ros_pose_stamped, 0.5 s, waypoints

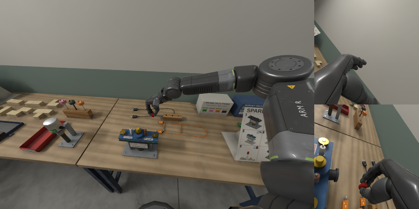R 506 -112 1015, 0 0 -100, 77 64 0, 6, tips 15 34 124, 24 55 126, 6 54 125, -10 43 56, -22 42 51. L 333 184 1448, 71 -70 -8, -70 -68 -19, 96, tips 15 12 123, 21 -106 124, 4 -106 125, -13 -107 122, -28 -104 102. Base. Head -15 38. Camera 83 -22 1430, 75 -20 -63, -26 -97 1
right_pose: {position: {x: 0.5059, y: -0.1118, z: 1.0152}, orientation: {x: 0.427, y: 0.904, z: 0.001, w: 0.001}}
right_gripper: {position: 0.0063}
right_thumb: {thumb_x: 0.0148, thumb_y: 0.0336, thumb_z: 0.1241}
right_index: {index_x: 0.0240, index_y: 0.0555, index_z: 0.1262}
right_middle: {middle_x: 0.0064, middle_y: 0.0543, middle_z: 0.1251}
right_ring: {ring_x: -0.0097, ring_y: 0.0430, ring_z: 0.0558}
right_little: {little_x: -0.0219, little_y: 0.0418, little_z: 0.0508}
left_pose: {position: {x: 0.3326, y: 0.1842, z: 1.4475}, orientation: {x: 0.649, y: -0.346, z: 0.648, w: 0.197}}
left_gripper: {position: 0.0960}
left_thumb: {thumb_x: 0.0151, thumb_y: 0.0120, thumb_z: 0.1231}
left_index: {index_x: 0.0211, index_y: -0.1056, index_z: 0.1242}
left_middle: {middle_x: 0.0040, middle_y: -0.1062, middle_z: 0.1253}
left_ring: {ring_x: -0.0125, ring_y: -0.1069, ring_z: 0.1215}
left_little: {little_x: -0.0281, little_y: -0.1044, little_z: 0.1022}
base: {forward: 0.0000, left: 0.0000, turn_left: 0.000}
head: {pan: -0.262, tilt: 0.662}

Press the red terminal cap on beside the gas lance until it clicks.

right_pose: {position: {x: 0.4511, y: -0.0042, z: 1.0525}, orientation: {x: 0.428, y: 0.904, z: 0.002, w: -0.001}}
right_gripper: {position: 0.0000}
right_thumb: {thumb_x: 0.0185, thumb_y: 0.0534, thumb_z: 0.1172}
right_index: {index_x: 0.0210, index_y: 0.0423, index_z: 0.1208}
right_middle: {middle_x: 0.0058, middle_y: 0.0465, middle_z: 0.1212}
right_ring: {ring_x: -0.0098, ring_y: 0.0433, ring_z: 0.0557}
right_little: {little_x: -0.0211, little_y: 0.0411, little_z: 0.0515}
left_pose: {position: {x: 0.3324, y: 0.1851, z: 1.4473}, orientation: {x: 0.649, y: -0.346, z: 0.648, w: 0.197}}
